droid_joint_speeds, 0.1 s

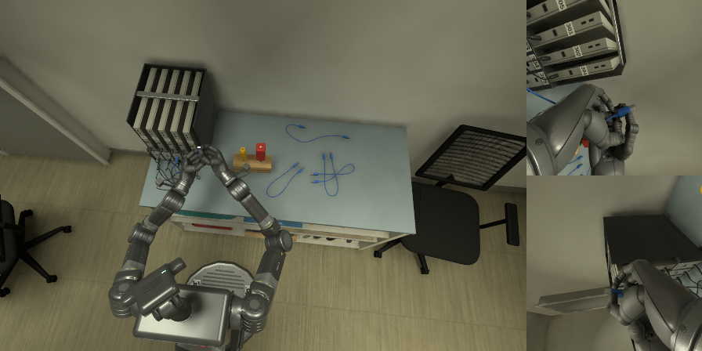R joints 63 15 -37 98 46 -32 137, 611 57 359, 15 85 51, 88 12 -45, 0, tips 17 35 107, 19 56 109, 6 45 63, -10 43 56, -22 42 51. L joints 55 18 -33 116 4 -58 150, 608 39 331, 57 -76 31, -81 -46 35, 12, tips 18 -27 106, 18 -65 108, 7 -43 74, -10 -40 66, -21 -39 59. Torso joints 195. Base. Camera 153 -239 1354, 35 3 -93, 10 -99 1

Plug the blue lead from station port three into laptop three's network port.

[0.00, 0.00, 0.00, 0.00, 0.00, 0.00, 0.00, 1.00, 0.000, 0.000, 0.000, 0.000, 0.000, 0.000, 0.000, 0.000, 0.000, 0.000, 0.000, 0.000, 0.000, 0.000, 0.000, 0.00, 0.00, 0.00, 0.00, 0.00, 0.00, 0.00, 0.92, 0.000, 0.000, 0.000, 0.004, 0.012, 0.000, 0.000, 0.000, 0.000, 0.000, 0.000, 0.000, 0.000, 0.000, 0.000, 0.000, 0.000, 0.000, 0.00]
